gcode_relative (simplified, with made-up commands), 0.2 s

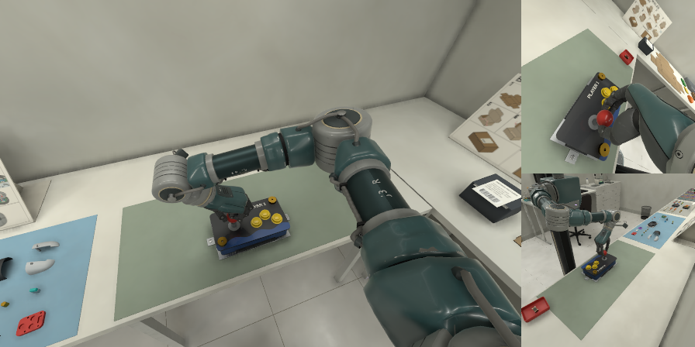R 472 -76 101, -1 0 -100, 0 -100 0, 26, tips 14 25 124, 25 65 125, 6 65 125, -10 43 56, -22 42 51. Base. Head -20 46. Camera 130 -29 611, 65 -24 -72, -34 -94 0

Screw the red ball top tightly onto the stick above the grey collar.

G91 G1 X-1.0 Y1.1 Z-0.1 A0.1 B-0.4 C-25.2 S11.1
